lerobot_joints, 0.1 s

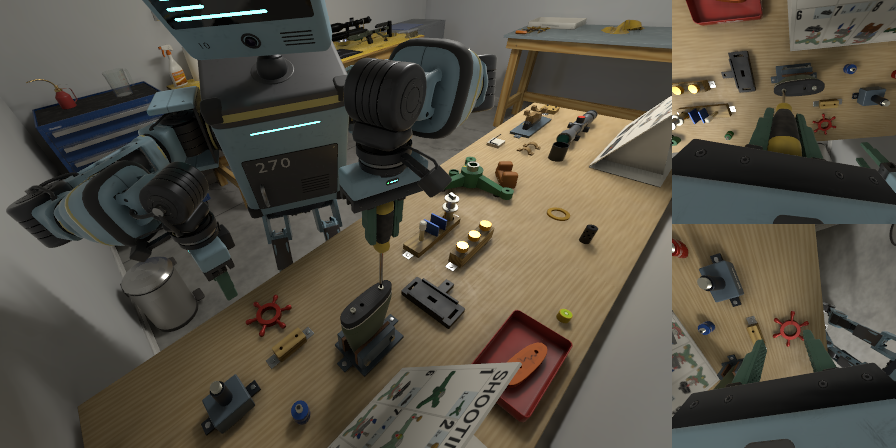R joints 108 42 -75 109 92 -103 132, 458 -189 182, 0 0 -100, -90 -43 0, 52. L joints 129 19 -87 74 -76 103 -114, 543 97 295, 0 -1 -100, 15 -99 1, 29. Torso joints 450. Base. Camera 874 -32 619, -75 13 -65, 25 96 -9
{"right_j1.pos": 108.3, "right_j2.pos": 42.0, "right_j3.pos": -75.0, "right_j4.pos": 109.4, "right_j5.pos": 92.3, "right_j6.pos": -103.2, "right_j7.pos": 131.9, "right_grip.pos": 47, "left_j1.pos": 129.1, "left_j2.pos": 19.1, "left_j3.pos": -86.8, "left_j4.pos": 74.1, "left_j5.pos": -75.7, "left_j6.pos": 102.7, "left_j7.pos": -114.5, "left_grip.pos": 26, "t1.pos": 449.8, "forward.pos": 0.0, "left.pos": 0.0, "turn_left.pos": 0.0}

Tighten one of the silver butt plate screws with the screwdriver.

{"right_j1.pos": 108.3, "right_j2.pos": 42.0, "right_j3.pos": -75.0, "right_j4.pos": 109.5, "right_j5.pos": 92.3, "right_j6.pos": -103.2, "right_j7.pos": 131.9, "right_grip.pos": 48, "left_j1.pos": 128.3, "left_j2.pos": 19.0, "left_j3.pos": -85.2, "left_j4.pos": 74.0, "left_j5.pos": -76.6, "left_j6.pos": 103.9, "left_j7.pos": -131.7, "left_grip.pos": 0, "t1.pos": 449.6, "forward.pos": 0.0, "left.pos": -0.1, "turn_left.pos": 0.0}
